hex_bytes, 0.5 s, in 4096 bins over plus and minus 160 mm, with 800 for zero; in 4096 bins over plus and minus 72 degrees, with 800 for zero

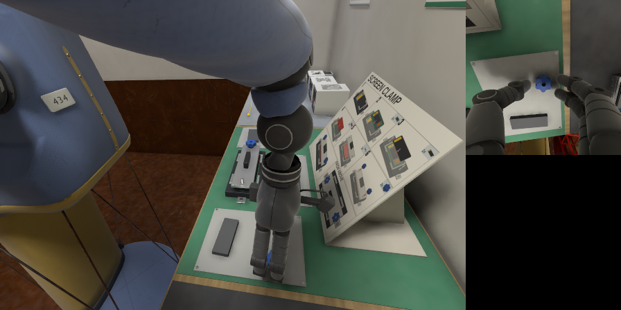R 55 407 284, -3 100 -5, -36 -6 -93, 46, tips 0 -35 177, 15 33 178, -15 33 178. Camera 445, -3 53 85, 100 6 0

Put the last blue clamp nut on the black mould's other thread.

7FA7F28568078067FFB5E8008167F98007E08008007E7800
